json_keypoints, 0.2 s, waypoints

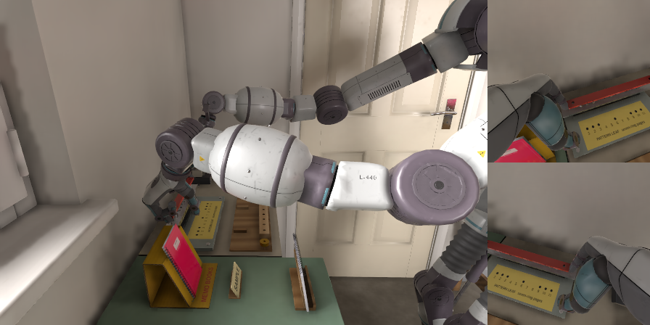R 891 -174 107, -31 37 -87, 94 -2 -34, 36, tips 21 19 153, 21 97 154, 9 54 93. L 887 110 104, -27 -38 -89, -96 -2 30, 37, tips 21 -19 154, 21 -97 155, 9 -55 93. Base. Camera 672 771 485, 6 -94 -34, -100 -6 -2
{"right": {"points": [928.5, -219.0, 212.1, 864.5, -173.5, 117.0, 917.5, -174.6, 97.6], "thumb": [21.4, 18.5, 153.2], "index": [21.1, 96.5, 154.2], "middle": [8.9, 54.1, 92.8]}, "left": {"points": [918.7, 155.3, 209.9, 859.4, 109.3, 112.0, 913.6, 110.2, 95.2], "thumb": [21.2, -18.9, 153.5], "index": [21.0, -97.4, 154.5], "middle": [8.7, -54.7, 93.3]}, "base": [0.0, 0.0, 0.000]}

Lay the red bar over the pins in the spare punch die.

{"right": {"points": [928.9, -213.2, 208.0, 864.2, -167.9, 113.6, 915.9, -167.7, 94.4], "thumb": [21.6, 18.7, 152.9], "index": [24.0, 93.7, 154.2], "middle": [8.9, 54.4, 92.2]}, "left": {"points": [917.7, 148.8, 205.9, 858.6, 102.9, 108.1, 911.6, 102.5, 92.0], "thumb": [21.3, -19.0, 153.5], "index": [23.3, -94.8, 154.7], "middle": [8.7, -54.1, 93.0]}, "base": [0.0, -0.1, 0.000]}
